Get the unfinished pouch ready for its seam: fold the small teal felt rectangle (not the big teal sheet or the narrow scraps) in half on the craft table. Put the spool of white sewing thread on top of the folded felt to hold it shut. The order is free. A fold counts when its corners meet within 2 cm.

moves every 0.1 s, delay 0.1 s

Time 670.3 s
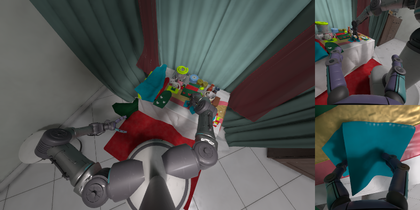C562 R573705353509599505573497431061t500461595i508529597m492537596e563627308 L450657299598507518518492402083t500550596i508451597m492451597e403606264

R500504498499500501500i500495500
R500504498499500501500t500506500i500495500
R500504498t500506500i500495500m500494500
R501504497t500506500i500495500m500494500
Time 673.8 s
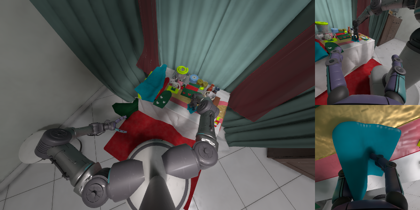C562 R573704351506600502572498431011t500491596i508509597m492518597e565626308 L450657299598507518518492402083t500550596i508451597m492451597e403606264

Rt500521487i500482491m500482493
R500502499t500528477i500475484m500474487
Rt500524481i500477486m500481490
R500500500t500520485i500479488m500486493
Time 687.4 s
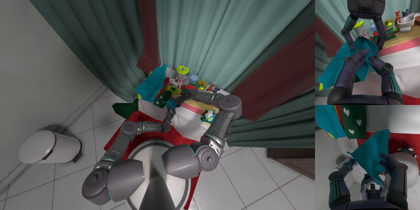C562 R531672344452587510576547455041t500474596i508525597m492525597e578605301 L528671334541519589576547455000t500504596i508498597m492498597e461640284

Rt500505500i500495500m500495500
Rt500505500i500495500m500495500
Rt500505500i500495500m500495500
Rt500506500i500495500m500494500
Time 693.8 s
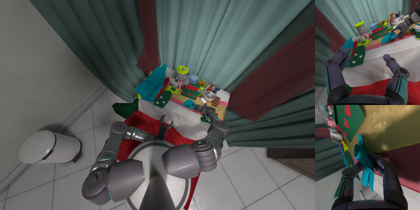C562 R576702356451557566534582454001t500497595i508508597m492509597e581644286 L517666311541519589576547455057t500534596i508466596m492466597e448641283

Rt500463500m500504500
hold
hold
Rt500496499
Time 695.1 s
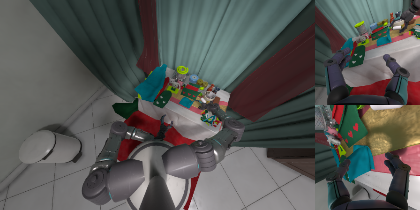C562 R584692354469573561552567447063t500462596i508537597m492537597e592629283 L517666311541519589576547455057t500534596i508466596m492466597e448641284

R503480506494502482500
R501480509494503482500
R498481511495503482500
R493484512495503482500e493499511
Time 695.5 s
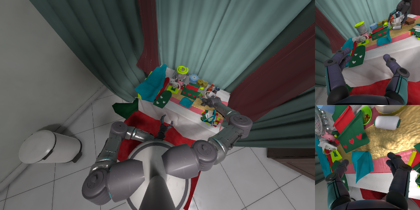C562 R586683357492583555565546440067t500460596i508539597m492539597e593620285 L517666311541519589576547455057t500534596i508466596m492466597e448641284

R489487511495503483500e491502513
R493493507497502489500
hold
R500501500
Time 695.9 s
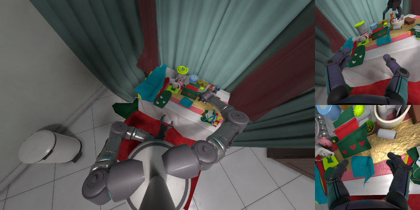C562 R583677361513586549571527435068t500460596i508539597m492539597e589620290 L517666311541519589576547455057t500534596i508466596m492466597e448641283

hold
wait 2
R505505499502495495500t500505500i500497500m500498500
R510510499503490490500t500508500i500493500m500494500
R511512499503488489500t500511500i500490500m500491500
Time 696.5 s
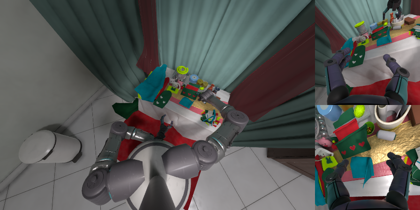C562 R584678361515585551574525437067t500461596i508539597m492539597e590620290 L517666311541519589576547455057t500534596i508466596m492466597e448641283

R511511499504488489500t500509500i500489500m500489500
R512511499504488488500t500506500i500495500m500495500
R512512499504488488500i500495500m500496500
R512512499504488489500t500497500m500497499
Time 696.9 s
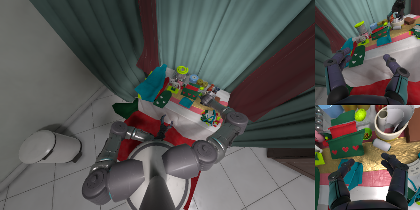C562 R589682361519579558587513453045t500472596i508528597m492529597e590621288 L517666311541519589576547455057t500534596i508466596m492466597e448641284

R512511499504488489500t500512498i500485497m500485497
R512511499504488489500t500498500i500499500m500498500
R511511499504488489500t500501500
R511511499504488489500t500498500i500504501m500503501
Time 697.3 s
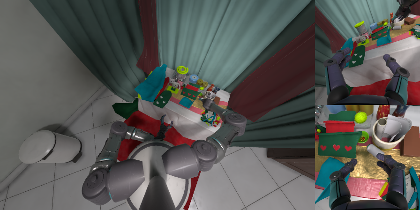C562 R594687360520572567596500471032t500477596i508520596m492520596e590623288 L517666311541519589576547455057t500534596i508466596m492466597e448641284

R512511499504488488500t500499500i500503500m500503500
R512511499505488488500
R511511499504489489500
R507508499502493494500
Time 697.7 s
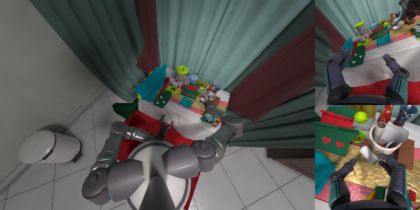C562 R599691360519564575598484489040t500474596i508525597m492525597e590628286 L517666311541519589576547455057t500534596i508466596m492466597e448641284

hold
hold
hold
R504508506500500499500
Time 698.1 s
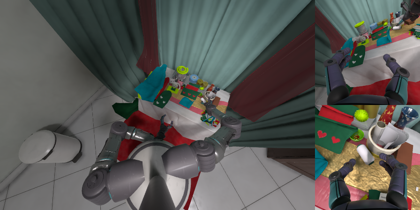C562 R601693360518562577598479494041t500474596i508525597m492526597e590630286 L517666311541519589576547455057t500534596i508466596m492466597e448641284

R506516512500499499500
R505519511500499499500
R505517509500499499500
R503513508501499499500
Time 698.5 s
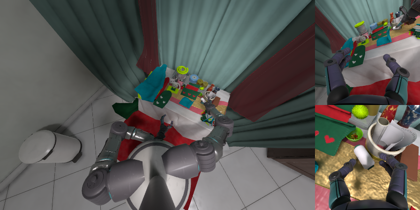C562 R603698364518561577597478495041t500474596i508525597m492526597e584637289 L517666310541519589576547455057t500534596i508466596m492466597e448641283

R502513502
R502510498499500500500
hold
R500501501
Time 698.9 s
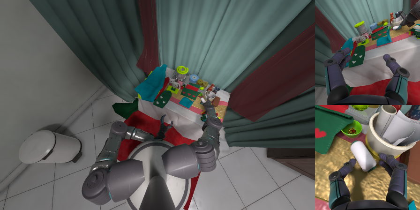C562 R604703365517561577597477496041t500474596i508525597m492526597e575645292 L517666311541519589576547455057t500534596i508466596m492466597e448641283

hold
hold
Rt500502500i500498500m500498500
Rt500505500i500495500m500495500
hold
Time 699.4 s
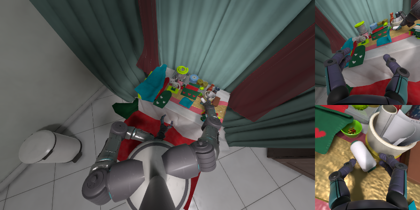C562 R604703365517562577597477496040t500474596i508525597m492525597e574645292 L517666311541519589576547455057t500534596i508466596m492466597e448641284

Rt500505500i500495500m500495500
Rt500505500i500495500m500495500
Rt500505500i500495500m500499500
Rt500500499i500495500
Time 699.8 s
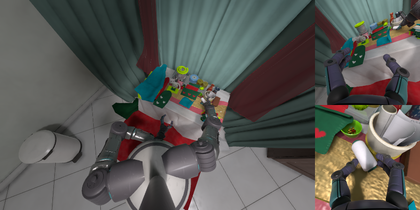C562 R604703365517561577597477496030t500479596i508519597m492521597e574645292 L517666311541519589576547455057t500534596i508466596m492466597e448641284

Rt500499500i500495500
Ri500495500m500499500
Ri500495500
Rt500502500i500499500m500499500
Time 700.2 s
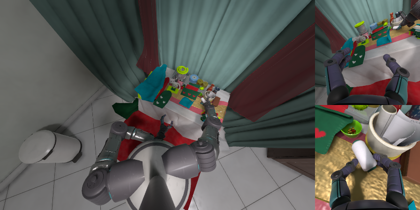C562 R604703365518561577597477496029t500478596i508514597m492522597e574645292 L517666311541519589576547455057t500534596i508466596m492466597e448641284

Rt500507498i500497499m500496499
Rm500495499
Rt500507498i500495498m500495499
Rt500507499i500493498m500494499
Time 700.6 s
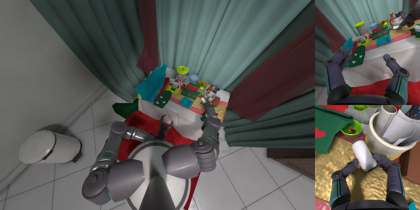C562 R604703365517561577597477496026t500480596i508514597m492520597e574645292 L517666311541519589576547455057t500534596i508466596m492466597e448641284

R499501499t500508498i500492497m500493498
R498501498t500509498
R497501498t500510498i500492498
R496501497t500510497m500494499
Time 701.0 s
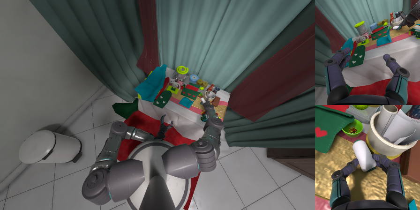C562 R603703365517562577597477496025t500480596i508513596m492519596e576645291 L517666311541519589576547455057t500534596i508466596m492466597e448641284

R495500496t500511497
R495500496
Ri500492497m500493499
Ri500491497
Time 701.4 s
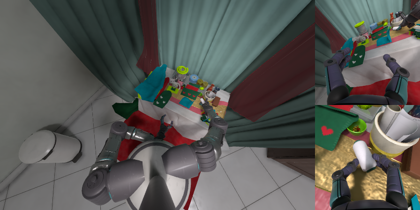C562 R601703363518561577597477496025t500480596i508513597m492519596e581642289 L517666311541519589576547455057t500534596i508466596m492466597e448641284

Rt500512497
hold
R500500499500499500500t500512496m500492498
R497498495500493500500t500512496i500490496
R494496491500487500500
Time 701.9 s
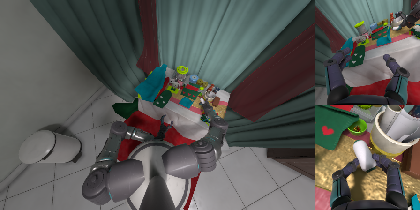C562 R601703363517562577597477497024t500480596i508513597m492519597e581642289 L517666311541519589576547455057t500534596i508466596m492466597e448641283

R493497490500484500500t500513496m500491498
R493499490500483500500
R494501489500484500500
R494503489500484500500
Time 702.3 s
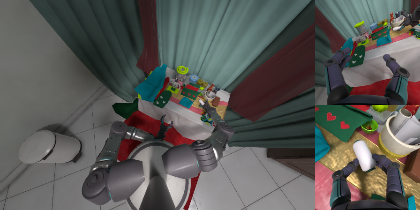C562 R598701359499562579596477519024t500481596i508513596m492518596e585642282 L517666311541519589576547455057t500534596i508466596m492466597e448641283

R494505492501486500500
R496507495501490500500
R498505497500494500500
hold
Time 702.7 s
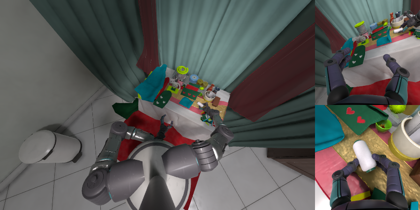C562 R595703355484561577590477537024t500481596i508513596m492518596e585645280 L517666311541519589576547455057t500534596i508466596m492466597e448641284

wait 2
Rt500507498i500495498m500496499
Rt500501500i500499500m500499500
Rt500499500i500501500m500501500
hold
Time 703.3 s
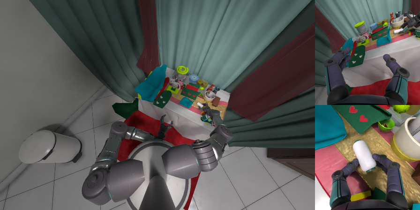C562 R595703355482561577589477539026t500479596i508513596m492519597e584646280 L517666311541519589576547455057t500534596i508466596m492466597e448641283

Rt500499500i500501500m500501500
Ri500501500m500501500
Rt500495500i500505500m500505500
Rt500492500i500512500m500508500
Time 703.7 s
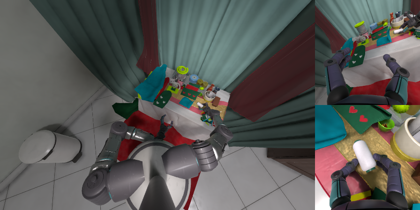C562 R595703355482561577589477539029t500478596i508515597m492520597e584646280 L517666311541519589576547455057t500534596i508466596m492466597e448641284

Rt500490500i500515500m500511500
Rt500489500i500516500m500512500
Rt500489500i500514500m500513500
Rt500490500i500512500m500511500
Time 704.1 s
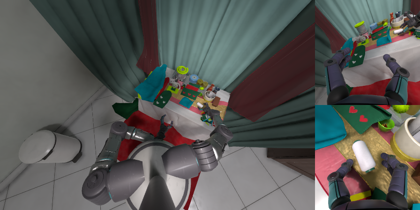C562 R595703355482561577589477539053t500467597i508530597m492532597e584646280 L517666311541519589576547455057t500534596i508466596m492466597e448641284

Rm500507500
Rm500503500
hold
Rt500500499
Rt500500499
hold
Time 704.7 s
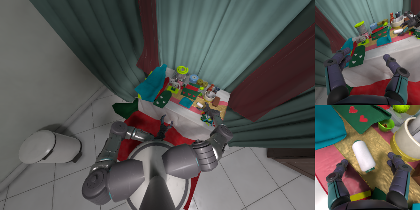C562 R595703355482561577589477539070t500459596i508540597m492540597e584646280 L517666311541519589576547455057t500534596i508466596m492466597e448641284

R501497500500501500500e505492500
R500490499500502500500
R499488498498505501500
R498492499496511503500
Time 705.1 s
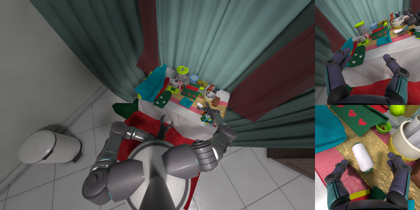C562 R595700355484562577590477537070t500459596i508540597m492541597e587643279 L517666311541519589576547455057t500534596i508466596m492466597e448641283

R498496500495515505500
R497497500495516505500
R498497499495516504500
R499497499495515504500
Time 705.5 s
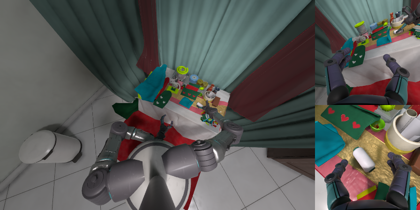C562 R594698355496567575597485518070t500459596i508540597m492541597e591634280 L517666311541519589576547455057t500534596i508466596m492466597e448641283

R499498498495515504500
R499498498495516504500
R498498499494517504500
R497498499494517504500
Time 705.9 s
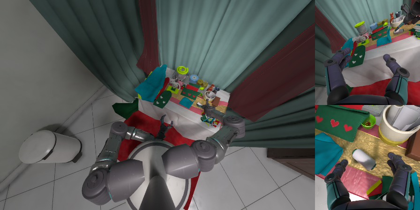C562 R594696354510572569600492494070t500459596i508540597m492541597e591626286 L517666311541519589576547455057t500534596i508466596m492466597e448641283

R497498499494517504500
R496499500494517504500
R495499501494516504500e496499506
R495499500495517505500
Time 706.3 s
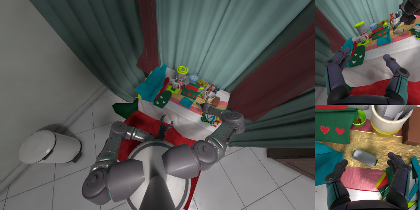C562 R592695354522578558595497469070t500459596i508540597m492541597e589622290 L517666311541519589576547455057t500534596i508466596m492466597e448641283

R495499500495517505500
R495499501495517504500
R496500501494517504500
R495501501495517505500
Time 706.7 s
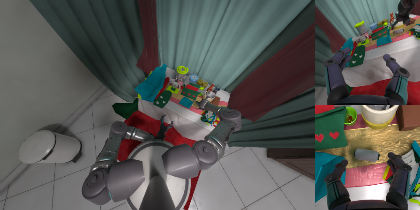C562 R591694354529584545584500446070t500459596i508540597m492541597e587622293 L517666311541519589576547455057t500534596i508466596m492466597e448641283

R495501501495515504500
R498501500497509502500
hold
R500501500
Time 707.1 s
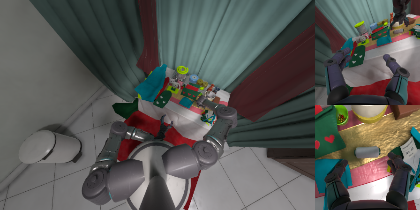C562 R589694354532588534573500432070t500459596i508540597m492541597e584622296 L517666310541519589576547455057t500534596i508466596m492466597e448641283

hold
R500503501
R503510503500501500500
R505517506
R505517506500501500500
